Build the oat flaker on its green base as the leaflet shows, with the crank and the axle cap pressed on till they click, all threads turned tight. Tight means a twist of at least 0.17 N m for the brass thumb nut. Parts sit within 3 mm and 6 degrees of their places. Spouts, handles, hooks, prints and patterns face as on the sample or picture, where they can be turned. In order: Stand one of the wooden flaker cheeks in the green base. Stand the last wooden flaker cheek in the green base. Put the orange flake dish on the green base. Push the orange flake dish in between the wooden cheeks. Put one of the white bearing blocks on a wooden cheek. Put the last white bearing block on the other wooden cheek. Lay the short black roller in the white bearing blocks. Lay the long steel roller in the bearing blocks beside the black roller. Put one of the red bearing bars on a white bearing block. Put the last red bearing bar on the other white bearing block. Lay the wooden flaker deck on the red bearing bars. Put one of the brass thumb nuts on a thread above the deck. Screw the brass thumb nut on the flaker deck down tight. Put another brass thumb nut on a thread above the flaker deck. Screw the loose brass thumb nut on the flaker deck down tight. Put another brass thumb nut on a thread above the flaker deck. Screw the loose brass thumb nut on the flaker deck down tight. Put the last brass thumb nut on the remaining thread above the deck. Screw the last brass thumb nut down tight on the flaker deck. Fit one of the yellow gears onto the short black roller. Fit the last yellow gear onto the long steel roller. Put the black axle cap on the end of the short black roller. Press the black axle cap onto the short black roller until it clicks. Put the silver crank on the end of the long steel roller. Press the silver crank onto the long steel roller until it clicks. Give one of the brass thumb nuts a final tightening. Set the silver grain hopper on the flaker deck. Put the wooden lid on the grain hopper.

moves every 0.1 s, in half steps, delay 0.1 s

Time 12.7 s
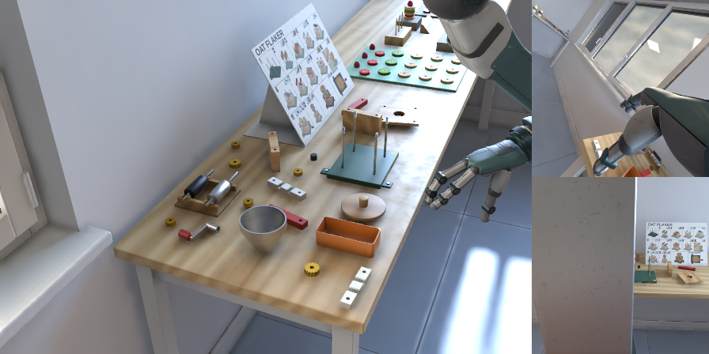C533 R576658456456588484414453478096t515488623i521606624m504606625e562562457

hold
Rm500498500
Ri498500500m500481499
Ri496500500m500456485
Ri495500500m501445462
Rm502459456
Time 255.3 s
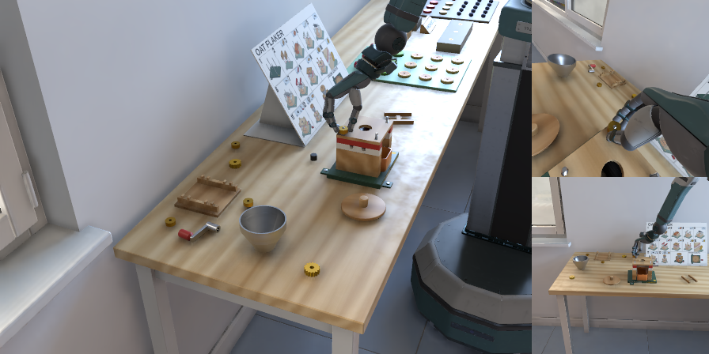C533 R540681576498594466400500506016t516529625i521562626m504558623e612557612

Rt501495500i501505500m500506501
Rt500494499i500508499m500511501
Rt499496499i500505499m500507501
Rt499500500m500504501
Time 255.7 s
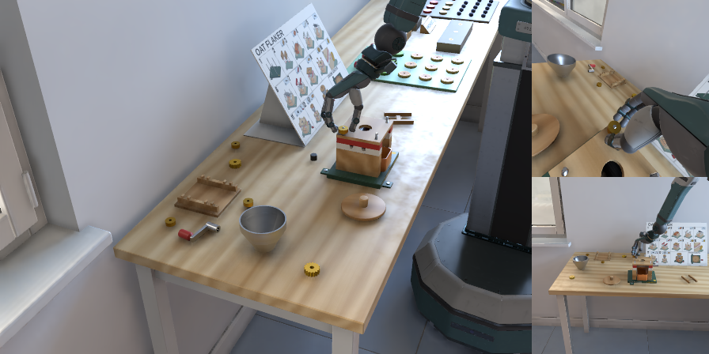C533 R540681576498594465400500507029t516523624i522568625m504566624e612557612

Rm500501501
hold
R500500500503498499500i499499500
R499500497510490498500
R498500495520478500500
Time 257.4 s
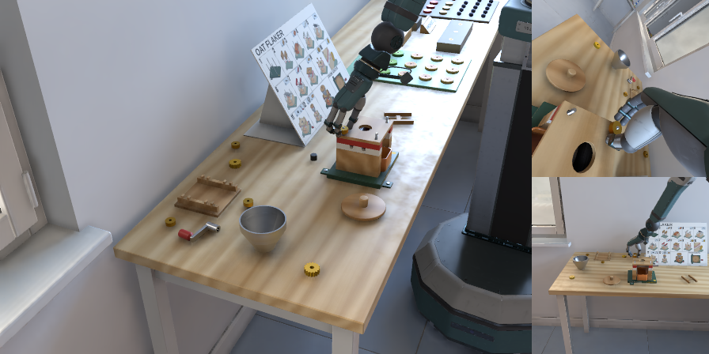C533 R540681575485597519426502433028t515525624i521568625m504569625e614557609

R503502499509484508500
hold
hold
Rt500505500i500497500m500495500
hold
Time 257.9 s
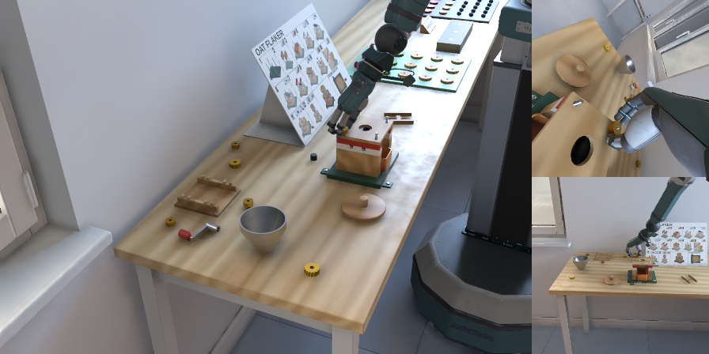C533 R540681575478595522433502426028t515525624i521568625m504569625e614557608

Rt500505500i500496500m500495500
Rt501505500i500496500m500495500
Rt501500500m500495500
Ri500501500m500495500
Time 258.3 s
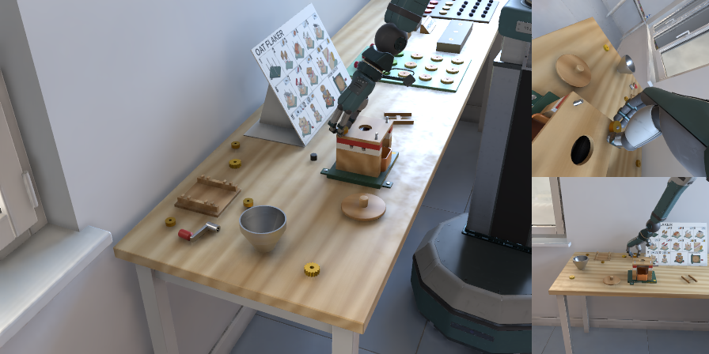C533 R540681575478595522433502426020t515529625i521565625m504563625e614557608

Rt501503499i501500500m500499500
Rt502520494i500490497m500496498
Rt504535486i499480493m501491495
Rt506542479i499474489m501487493
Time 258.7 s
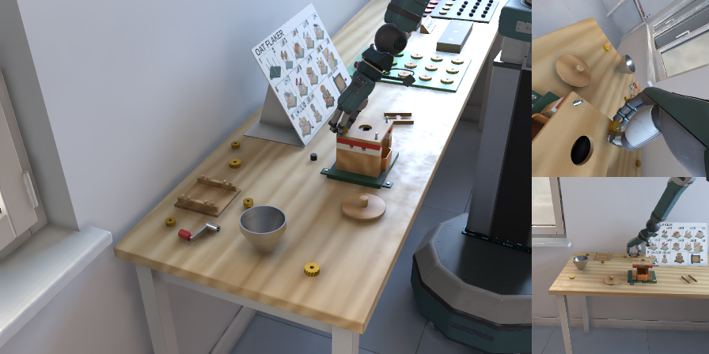C533 R540681575478595522433502426016t515531624i521563625m504560625e614557608

Rt506540480
Rm501487494
Ri505474489
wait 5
Rt505540480
hold
hold
hold
R499500497498502499500
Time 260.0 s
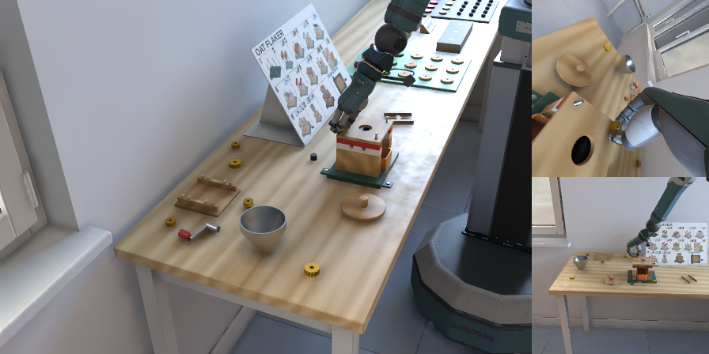C533 R540681575478595522433502426015t514531624i516562624m504559625e614557608

R498500499493510495500
R496500500491516492500
R496500500489520489500
R495500502488524488500
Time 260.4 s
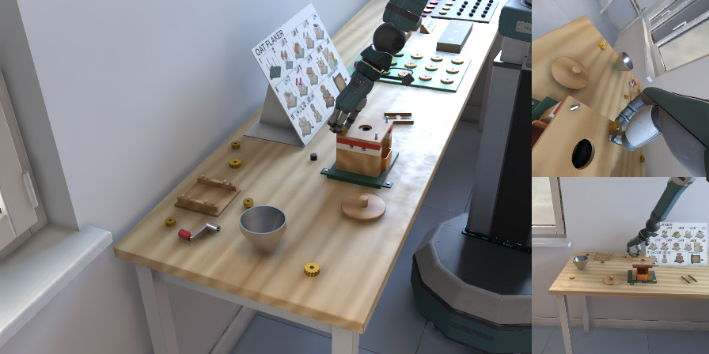C533 R540681575484597519427502432015t512531624i516562624m504559625e614557608

R494500504485526489500
R494500504487524490500
R496500505487524490500
R495500507486526492500
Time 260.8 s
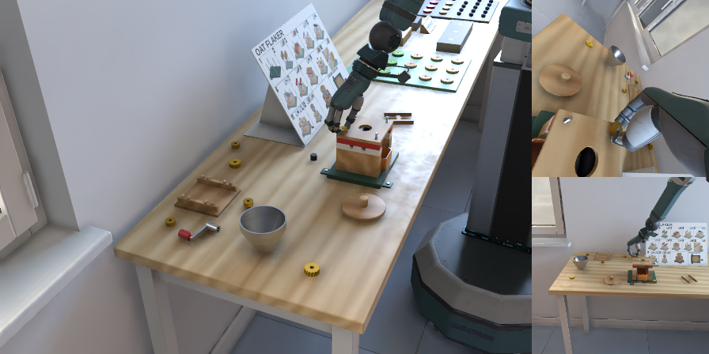C533 R540681575495599511416502445014t509531624i517561624m505559625e613558609

R495500507484526491500
R496500509484526491500t512541480i503476489
R496500509485526494500
R496500509485526494500t515541480i501477490m500486493
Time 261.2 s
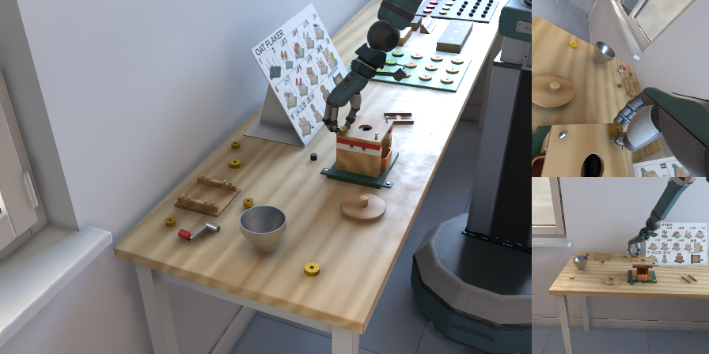C533 R540681575502600501408502461013t507532624i520560624m505560625e613558610

R497500507485526494500i498480491
R498498504484524496500i495481492
R499498502484524497500t515537480i494481491m500491495
R498500504484524497500i497476489m500491496
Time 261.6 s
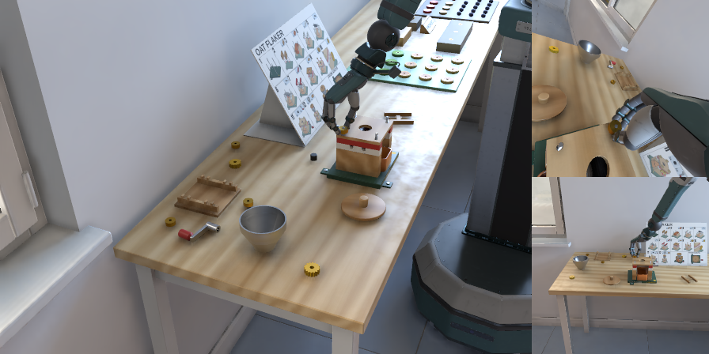C533 R540681576504599488402502478010t506535623i522562625m505557623e613557611

R498500506482524497500
R498498506482524497500t518536481
R500500506481524499500
R500500506483522499500t520536481i496475488
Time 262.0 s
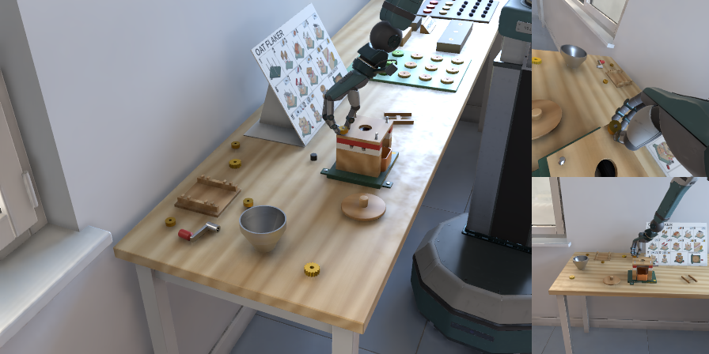C533 R540681576503597475400502496007t506537622i523562625m504556623e613557612

R500498500485520500500t520532482i497474487m500495497
R500498496487516501500t516531483m500496498
hold
R498498495497502501500
